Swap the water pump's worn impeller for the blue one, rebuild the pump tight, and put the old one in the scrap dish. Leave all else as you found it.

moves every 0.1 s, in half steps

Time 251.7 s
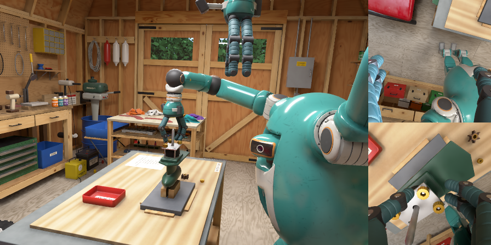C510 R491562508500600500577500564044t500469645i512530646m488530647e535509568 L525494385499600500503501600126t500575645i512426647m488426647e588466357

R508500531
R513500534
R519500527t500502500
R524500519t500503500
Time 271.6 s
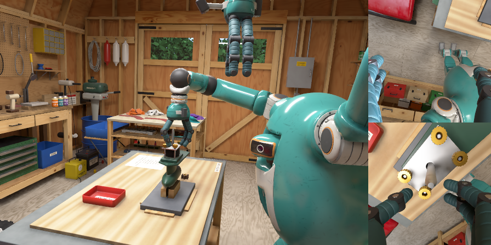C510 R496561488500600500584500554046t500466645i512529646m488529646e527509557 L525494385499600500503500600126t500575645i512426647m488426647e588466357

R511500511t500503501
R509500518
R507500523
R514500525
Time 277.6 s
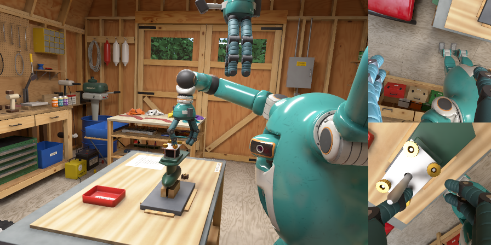C510 R502562496500600500585500553044t500469645i512530646m488530646e532508564 L525494385499600499503501600126t500575645i512426647m488426647e588466357

R513500478t500504500
R502500471t500499500
R493500471t500496501
R485500472t500493501
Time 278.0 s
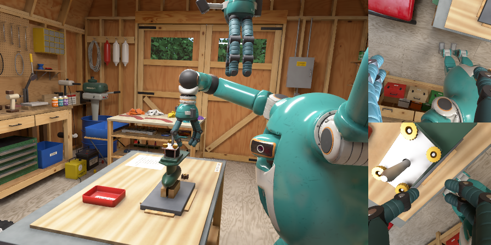C510 R504562491500600501584499554036t500477644i512530646m488530646e530508561 L526494385499600499503501600126t500575645i512426647m488426647e588466357

R475500475t500489502
R469500482t500485503
R467502493t500483503
R478504509t500486502
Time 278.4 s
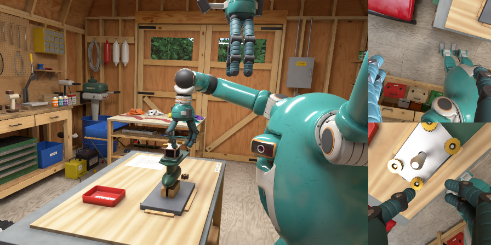C510 R500562487500600501584500554046t500467645i512530646m488530646e527508556 L526494385499600500503500600126t500575645i512426647m488426647e588466357

R490502519t500498500
R497498527t500504500
R503500529t500506500
R510500526
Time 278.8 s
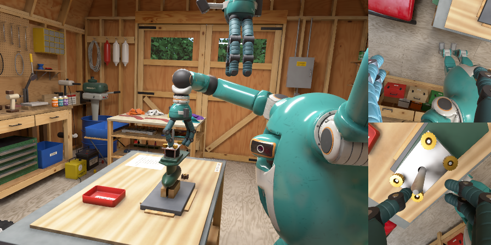C510 R498562492500600500584500554048t500465646i512530646m488530646e529508560 L526494385499600500503500600126t500575645i512426647m488426647e588466357

R518502523t500505499
R525500516t500505499
R526500507t500506499
R522500491
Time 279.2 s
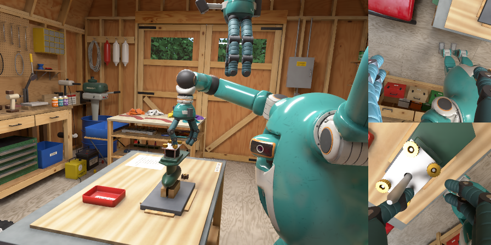C510 R502562496500600500584500554044t500469645i512530646m488530646e532508564 L525494385499600500503501600126t500575645i512426647m488426647e588466357

R513500478
R503500469t500499500
R496502467
R486502469t500493501
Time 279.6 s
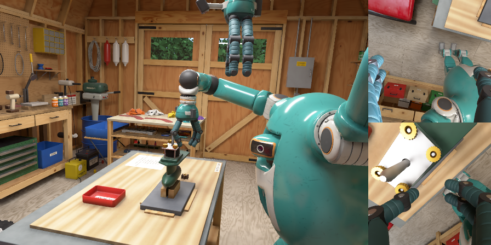C510 R504562491500600501584500554036t500476644i512530646m488530646e529508560 L526494385499600499503501600126t500575645i512426647m488426647e588466357

R475500473t500490502
R469500482t500488503
R470502494t500487503
R478500504
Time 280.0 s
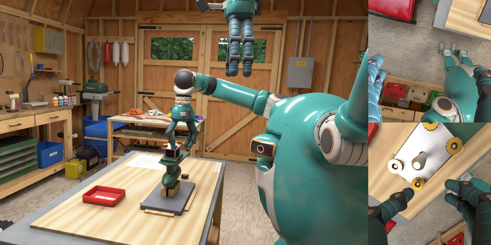C510 R499562486500600501584500554046t500467646i512530646m488530646e527509556 L525494385499600500503500600126t500575645i512426647m488426647e588466357

R484498508t500501500
R491498505t500504499
hold
hold
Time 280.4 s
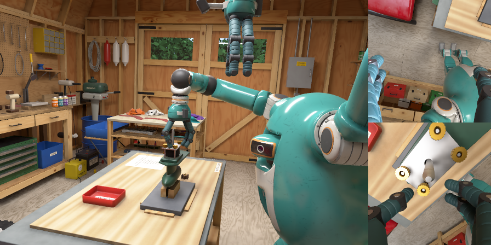C510 R497562487500600501584500554045t500468645i512530646m488530646e527509556 L526494385499600500503501600126t500575645i512426647m488426647e588466357

hold
R504500522e512494521
R508498542498500501500e523494538
R514498542
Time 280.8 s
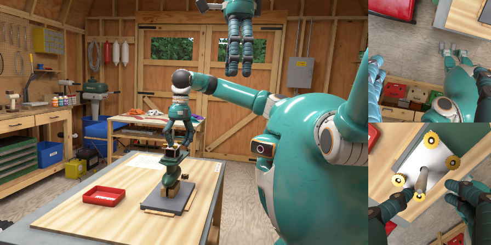C510 R498562492500600500584500554045t500468645i512530646m488530646e529508560 L525494385499600500503500600126t500575645i512426647m488426647e588466357

R520500529
R524502517t500502500
R522500507t500501500
R518500491
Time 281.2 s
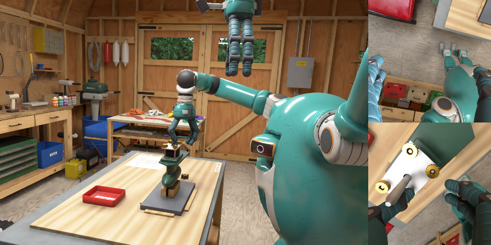C510 R502562496500600500584501554044t500469645i512530646m488530646e532508565 L525494385499600500503500600126t500575645i512426647m488426647e588466357

R512500476
R506500466
R500500461
R487500466t500494501
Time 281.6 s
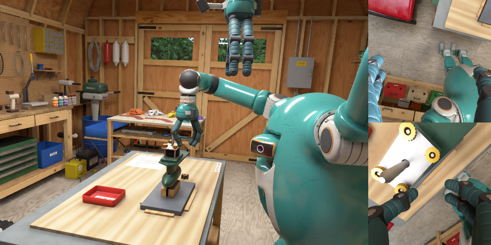C510 R505562491500600500584500553037t500475644i512530646m488530646e530508561 L526494385499600499503501600126t500575645i512426647m488426647e588466357

R477500473t500491502
R469500482t500489502
R469502493t500488502
R476500505500500500500
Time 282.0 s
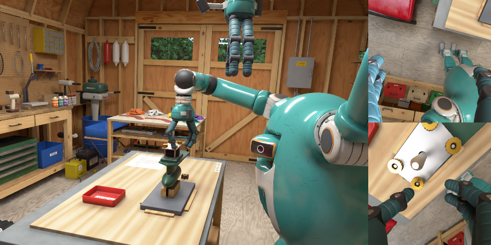C510 R500562486500600500584500554046t500467646i512530646m488530646e527508556 L525494385499600500503501600126t500575645i512426647m488426647e588466357

R483498511t500501500
R491498510t500503500
R497500503
Rt500502500
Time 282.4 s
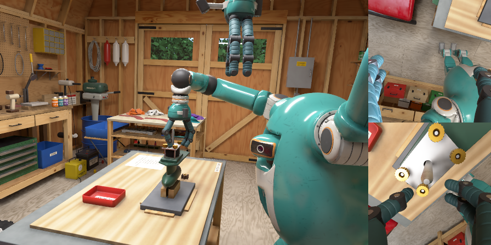C510 R497561488500600500584500554045t500468646i512530646m488530646e527508557 L526494385499600500503501600126t500575645i512426647m488426647e588466357

hold
Rt500504500i500497501m500496501
R493502498t500505500i500496501
R488504496500502500500t500506500i500495500m500495500
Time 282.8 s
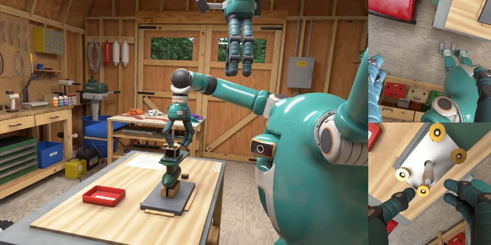C510 R497562488500600500584500554040t500471646i512528647m488528647e527508556 L526494385499600500503500600126t500575645i512426647m488426647e588466357

R488504496t500506500i500494500m500494500
R492502497502502499500t500506500i500494500m500494500
R494500496t500506500i500495500m500494500
R494500496500502500500t500506500i500494500m500494500
